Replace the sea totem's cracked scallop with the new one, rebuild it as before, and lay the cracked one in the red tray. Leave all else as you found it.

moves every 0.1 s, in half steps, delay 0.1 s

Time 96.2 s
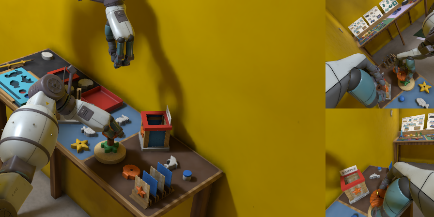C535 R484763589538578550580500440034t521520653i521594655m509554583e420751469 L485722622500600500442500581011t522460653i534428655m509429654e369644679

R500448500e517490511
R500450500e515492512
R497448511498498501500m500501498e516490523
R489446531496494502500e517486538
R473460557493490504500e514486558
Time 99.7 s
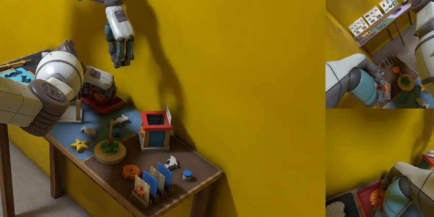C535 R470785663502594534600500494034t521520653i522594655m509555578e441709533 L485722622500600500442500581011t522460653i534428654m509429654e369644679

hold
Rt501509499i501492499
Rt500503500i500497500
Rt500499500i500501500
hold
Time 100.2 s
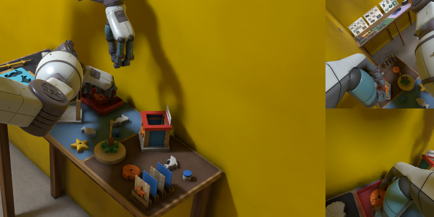C535 R469785663502594534600500494035t521520653i521595655m509555578e441709533 L485722622500600500442500581011t522460653i534428654m509429654e369644679

Rt500499500i500501500
Rt500499500
Rt500498500i500502500
hold
Rt500499500m500500502
Rt500501500m500499507
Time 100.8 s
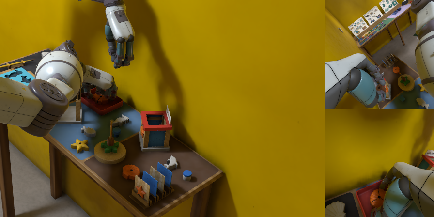C535 R469785663502594534600500494039t521517653i521598655m509555578e441709533 L485722622500600500442500581011t522460653i534428654m509429654e369644679

hold
R500492500m500500507
R500482500m500500507
R500468500m500500507
R499456498
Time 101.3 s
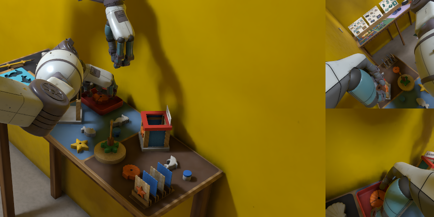C535 R469783663502594534600500494038t521518653i521598655m509554589e441709533 L485722622500600500442500581011t522460653i534428654m509429654e369644679

R492436493503502501500e528482484
R485422483504504500500e533482476
R468416469507510496500e533490467
R457416455511514495500e530500462
R452418442512516494500e528506454
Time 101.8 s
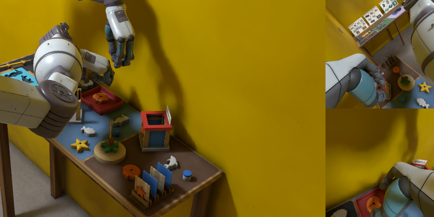C535 R465765659506592538599498489038t521518653i521598655m509554592e448706528 L485722622500600500442500581011t522460653i534428654m509429654e369644679

R461422428512518494500e525508449
R473438413513520495500e524514438
R488458398513520495500e525520426
R507478391512520494500e526524415
R518492387511518495500e524524407
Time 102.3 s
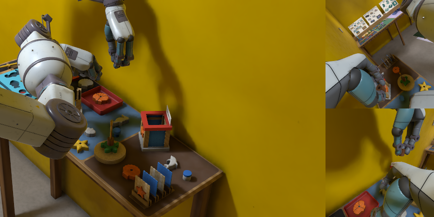C535 R458748637518586548596495473038t521518653i521598655m509554592e455709512 L485722622500600500442500581011t522460653i534428654m509429654e369644679

R525502386511518495500e521524401
R527504387511518495500e518520399
R527506387511516495500e513518399
R527506387511516495500e508516397
R530512388512518494500e503516397
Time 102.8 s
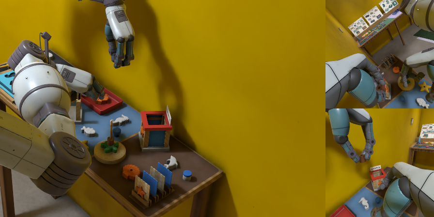C535 R465747609529579553591494458038t521518653i521598655m509554592e460714487 L485722622500600500442500581011t522460653i534428654m509429654e369644679

R534520390512518494500e497514398
R539534397512518494500
R544546406513518495500e459548399
R547560417513518495500e428574404
R551570424512518494500e411582415
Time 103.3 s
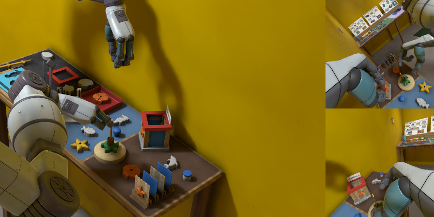C535 R475755582541571557583496444038t521518653i521598655m509554592e457720460 L485722622500600500442500581011t522460653i534428654m509429654e369644679

R555574431512518492500e413570428
R554580434512518492500e424552440
R554578439512516494500e441536451
R551570442512516494500e441534460
R540558455509512495500e450530472
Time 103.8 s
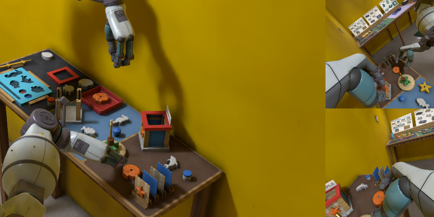C535 R490773565553563556573499432038t521518653i521598655m509554592e438736442 L485722622500600500442500581011t522460653i534428654m509429654e369644679

R525542469507508496500e456526484
R515518486e475516495
hold
R500502500499502498500
hold
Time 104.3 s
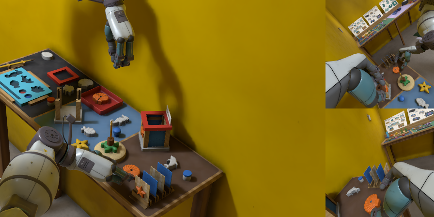C535 R495780559557560556570500428038t521518653i521598655m509554592e429741437 L485722622500600500442500581011t522460653i534428654m509429654e369644679

hold
R505510509500504500500t500499500i500501500
R512520519500508500500t500496500i500504500
R521528527
R526530529
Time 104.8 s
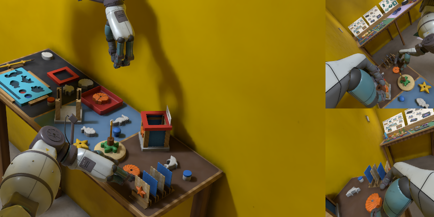C535 R497783562560559554567500426041t521516653i521600655m509554592e429742441 L485722622500600500442500581011t522460653i534428654m509429654e369644679

R525524523
R517518516e494508523
Re490506512
R501504502
hold
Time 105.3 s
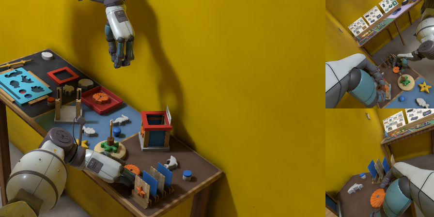C535 R501787566560559554567500425043t522514653i521602655m509554592e428744448 L485722622500600500442500581011t522460653i534428654m509429654e369644679

Rt499499500
Rt499502500i500499500
R500500500498502501500t499505500i500496500
Lt500490497i499505499
R500500500500500500500t499505500i500495500
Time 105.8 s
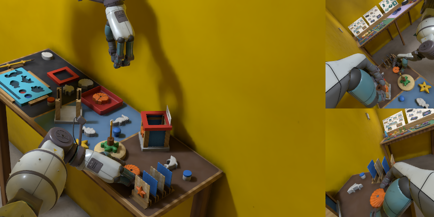C535 R501788566560560553566500425040t523517654i521599655m509554592e427744448 L485722622500600500442500581011t522460653i534428655m509429654e369644679

R502500499t499504500i500495500
Rt499504500i500494500 Lt500492498m500502499
Rt499500500i500498500 Lt500494498i499505498
Rt499504499i500495499m500500499
Rt499509499i501492499m500499496
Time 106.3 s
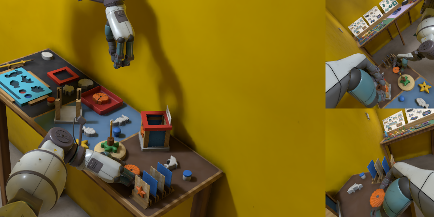C535 R501787566560560553566500425036t522519654i521596655m509554592e427744448 L485722622500600500442500581011t521460653i534428655m509428655e369644679

Rt500511498i502490498 Li499504499
R500498500i501491499m500500496
R500486500t500512499i501489499m500500496
R501470502m500500496
R496450505m500500496e513492498
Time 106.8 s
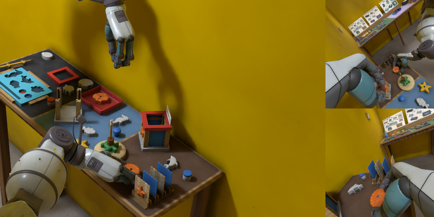C535 R501786566560560553566500425034t522520653i521595655m509554586e427744448 L485722622500600500442500581011t521460652i534428655m509429654e369644679

R487436509e515492499
R473428518500498500500m500500496e512494505
R459426526e505498513
R451422532500496500500e504500521
R449424533500496500500m500501498e505502527
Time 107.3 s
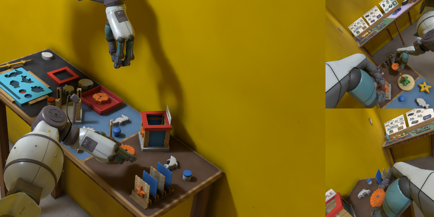C535 R495768570559560554567500426034t522520653i521595655m509554581e430743449 L485722622500600500442500581011t521460652i534428655m509429654e369644679

R451428532500496500500e506502529
R459434530e506500529
R467448524502498499500e502502526
R477468516e487512518
R488486506500498500500e485512510
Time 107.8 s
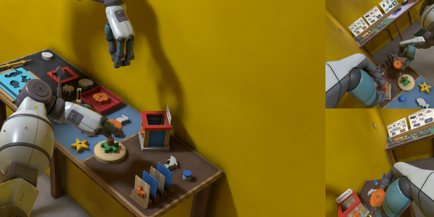C535 R484752577558559556569500428034t522520653i521595655m509555579e431743456 L485722622500600500442500581011t521460652i534428655m509429654e369644679

R497492504e491506505
R500498500
hold
hold
hold
R500500513 Lt502493498i499505498
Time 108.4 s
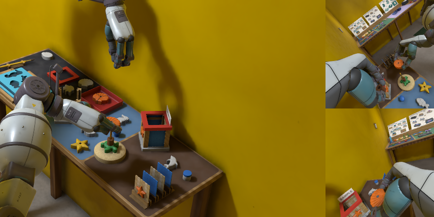C535 R483751578557559556570500428034t522520653i521595655m509555579e429745457 L485722622500600500442500581011t521460652i534428655m509429654e369644679

R500502527
R500502543
R500506547e504500543
R500510538500498500500
R501514524
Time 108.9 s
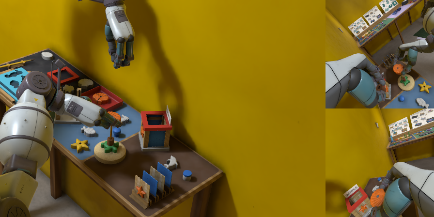C535 R483752587557559556570500429034t522520653i521595655m509555579e429745465 L485722623500600500442500581011t522460652i534428655m509429654e369644679

R500510509t502511498m500501499
R499502503
Lt501492498i499506498
hold
Lm499503498
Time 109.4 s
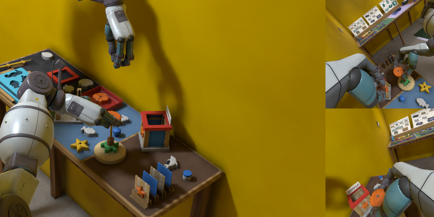C535 R483753589557559557570500429035t523520653i521595655m509556578e429745467 L485722622500600500442500581011t522460652i534428655m509429654e369644679

R500504500
R502510499 Lt501491498m500503499
R502512499
R500510500 Li498506498
R500512500
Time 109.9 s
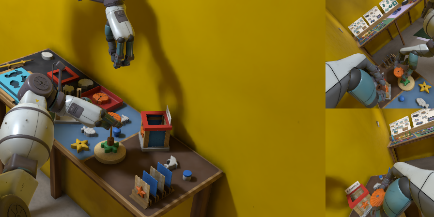C535 R483755589557559557571500429035t523520653i521595655m509556578e428746467 L485722622500600500442500581011t522460653i534428655m509429654e369644679

R500512500
hold
hold
R500502500
hold
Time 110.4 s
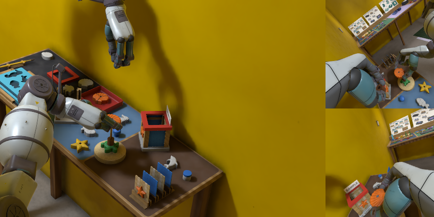C535 R483757589557559557571500429035t523520653i521595655m509556578e428746466 L485722622500600500442500581011t522460653i534428655m509429654e369644679

hold
hold
R500516500
R500534500e495502496
R500550500t499511499e493504495
R503554501e491506496
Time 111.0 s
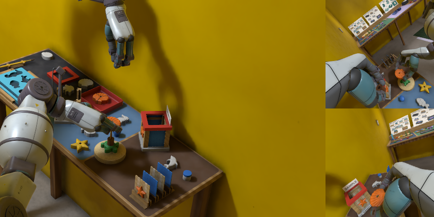C535 R483760589557560557570500429035t523520653i521595655m509556578e427747466 L485722622500600500442500581011t522460653i534428655m509429654e369644679

R500554500e487508496
R500542500e489506497
R500522500e495502498
hold
hold
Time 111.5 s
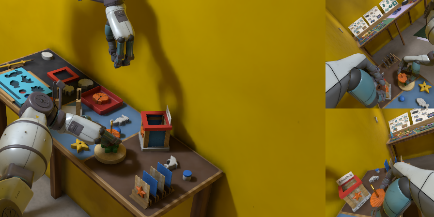C535 R483771589557559557570500429035t522520653i521594655m509556578e424748465 L485722622500600500442500581011t522460653i534428655m509429654e369644679

hold
Rt501508499i501491499 L501512488
Rt500503500i500497500 L502526474
Rt500499500i500501500 L505546453
L508558437e534516487
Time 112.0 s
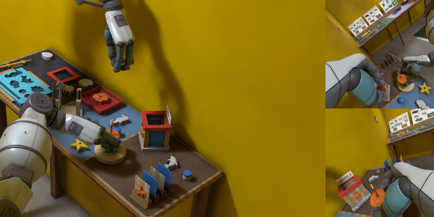C535 R483772589557559557570500429036t522519653i521595655m509556578e424748465 L485726619500600500442500581011t522460653i534428655m509429654e370645678

Rt500499500i500501500 L509570426e541518483
R502498499t500499500i500501500 L509572426t500491498e544522480
R498486496t500497500i500503500 L507572427e543526478
R491476491t500494500i500507500m500499504 L507564431e542524476
R476468479t500496500i500505500m500498508 L504552446e533520481
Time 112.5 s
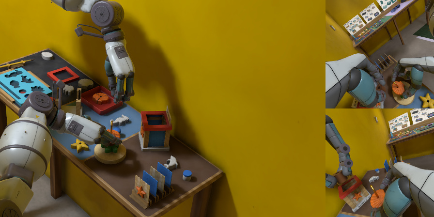C535 R483770588557559557570500429040t522516653i521598655m509556578e425748465 L488743601499600500442499581011t522460653i534428655m509429654e381650674

R462470466m500499510 L504536464e523514488
R442488469m500499509 L502518481
R427512481500498500500m500500506e436532481
R420534498e425534494
R419550508499498498500m500501502
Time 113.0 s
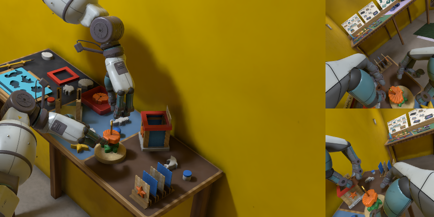C535 R470767582556560557571501430045t522513653i521602655m509554591e419751459 L489750594500600500442500581011t522460653i534428655m509429654e386654670

R421556513499498498500e440526506
R429552512500498500500e423530504
R446540510500498500500e434524503
R462526506500498500500
R481512503
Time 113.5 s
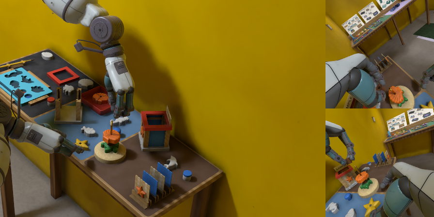C535 R452779585556560558572500431045t522513653i521602655m509555593e401758460 L488750594500600500442500581011t522460653i534428655m509429654e386653670

hold
hold
hold
R510510506500498500500t499502500i500499500 L489502492
R519518515500496500500t499506500i500496500 L481504485
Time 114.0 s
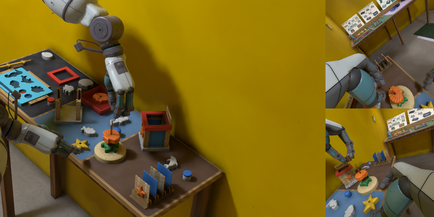C535 R451780585555560558573500431045t522513653i521602655m509555593e399759460 L488750594500600500442500581011t522460653i534428655m509429654e386653670

R526526525t500505500 L480510483
R527530531t500505500i500495500 L486514489
R524528526t500504500i500495500e513496525 L493512495
R518520518t500504500i500495500 L497506499
R509508509t501500500i500498499
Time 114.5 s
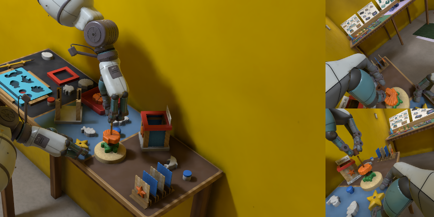C535 R457787591554560559574500432035t521520653i521596655m509555593e401758465 L484752591500600500442500581011t522460653i534428655m509429654e385654671

Rt500504500i501494499m500500499
Rt499508499i501490499m500499496
Rt499510499i501489499
Rt498499500i499504500m500500502
Rt498494501i499508501m500500503
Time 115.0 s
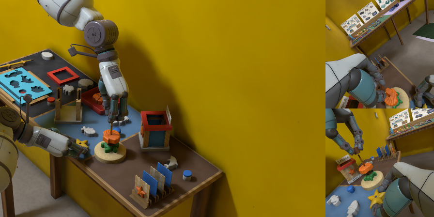C535 R458788592554560559574500432020t523528653i523584654m509554589e402758466 L484752591500600500442500581011t522460653i534428655m509429654e385654671

Rt498493501
Rt498494500m500500501
Rt497495500 L501502502
L501504502
hold
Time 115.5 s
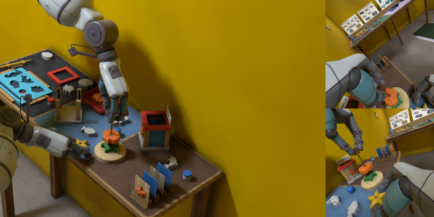C535 R458788592554560559574500432031t523522653i522593655m509554593e402758466 L484753591500600500442500581011t522460653i534428655m509429654e385654671

Rt497497500
hold
R500500500t496498500 L500500500
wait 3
Rt497500500
L500502500
L500504500
L500506500
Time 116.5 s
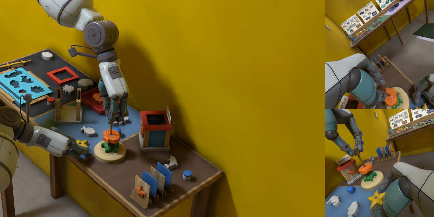C535 R458787592554560559574500432032t522521653i522593655m509554593e402758466 L484753591500600500442500581011t522460653i534428655m509429654e385654671

Rt497501500 L500508500
L500510500
L500510500
L500508500
hold
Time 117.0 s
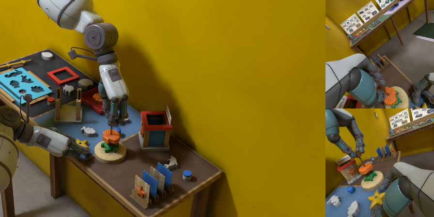C535 R458787592554560559574500432031t522522654i522593655m509554593e402758466 L484755591500600500442500581011t522460653i534428655m509429654e386656670

hold
Rt497501499
hold
L500506500
Rt497502500 L500516500
Rt497502500 L500528500
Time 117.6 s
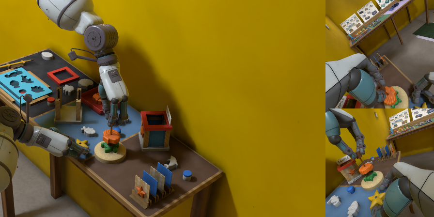C535 R458787592554560559574500432031t521522653i522593655m509554593e402758466 L484757591500600500442500581011t522460653i534428655m509429654e386656670

L501538502
L503542501e508518494
L502536499
L500526500
L500512500
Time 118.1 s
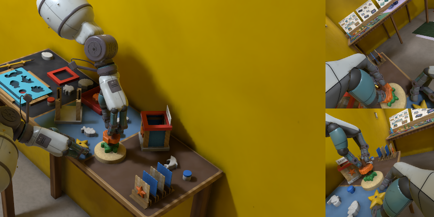C535 R458787592554560559574501432031t521523653i522593655m509554593e402758466 L484766591500600500442500581011t522460653i534428655m509429654e387661669

hold
L500500500
hold
Rt499503500i500497500 Lt501494498i499504499m500502499
Rt500505500i501494500 Lt500499500i500501500m500501500
R500500500t500505500 Lt500501500i500499500m500499500
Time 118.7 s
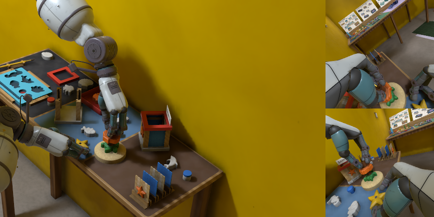C535 R458787592554560559574500432030t521523653i522592655m509554593e402758466 L484767591500600500442500581011t522460653i534428655m509429654e387662669

Rt500505500i501494500
Rt499504500i500495500 Lt500501500i500499500m500499500
Rt499504500i500495500 Li500499500m500499500
Rt499505500i500495500 L500494500t500504500i500496500m500495500
Rt500505500i501495500 L500476500t500508500i500489500m500488500
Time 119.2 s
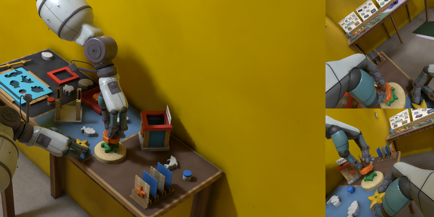C535 R458787592554560559574500432019t522529654i523583655m509554593e402758466 L484766591500600500442500581015t521462653i534426655m509427655e387662669

Rt500506500i501495500 L500452500t500510500i500488500m500487500
Rt500504499i501496499 L500428500i500491500e489458510
R500494500t500507498i501493498m500500497 L499424507500498500500t500503500e488454511
R500478500t500504498i500495498m500499496 L506440529500488500500t500499500
R502460495m500499496 L508480550499478503500t500499500
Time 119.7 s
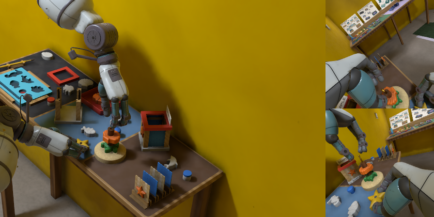C535 R458787592554559559574500432015t521532654i524580655m509554592e402758466 L485753591501600500441500581039t521472653i534413655m509413655e385654671

R510438484500498500500m500500496e519496481 L511518566498470501500
R524426468500496500500m500500496e531490464 L516546570500466500500
R536424448500494500500t501506499m500500496e540482441 L513568565500464500500
R549424439500492500500t501507499i501495499m500500497e544476432 L512574554502466499500
R561426439500492500500t501508499i501494499m500500497e551472433 L510578546502466499500
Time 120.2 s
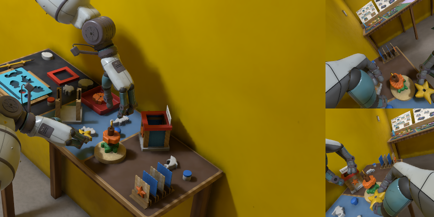C535 R461771586552560561576500434015t521532653i523580654m509553585e407756459 L487758607499600500422500563038t521471653i534413655m509413655e380654674

R568430454500492500500t501508499i501492499m500501497e553470446 L509574540502470499500
R577434474502490499500t501509499i501491498m500501497e557468462 L508556532499478498500
R578442489502492499500t501505499i501494498m500501497e553468477 L505532522501486497500
R562462497500494500500t501504499i501496499m500501499 L501518511502492499500
R538476500m500501501
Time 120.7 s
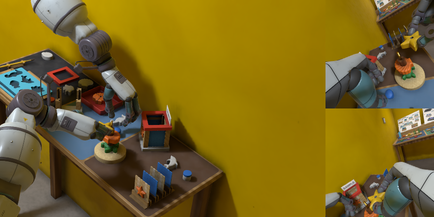C535 R479754576547559565580501441015t521532653i523580655m509555580e421748447 L489774617499600500410500544038t521471653i534413655m509413655e380659673

R516488501i500496499m500500502
R503498501
hold
hold
R498502514 L495512496
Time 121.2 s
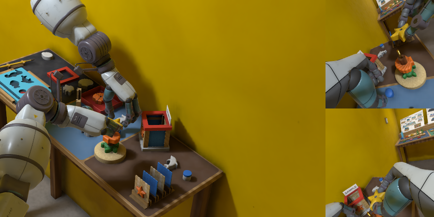C535 R484751576547559566581500442015t522532653i523581655m509555582e424746447 L489774617500600500409500542038t521471653i534413655m509413655e380660673

R497502529 L494526492
R492502542e504506543 L494542492
R493504548e506504546 L498546496499500498500
R496508540 L499542498
R498512526 L500530500
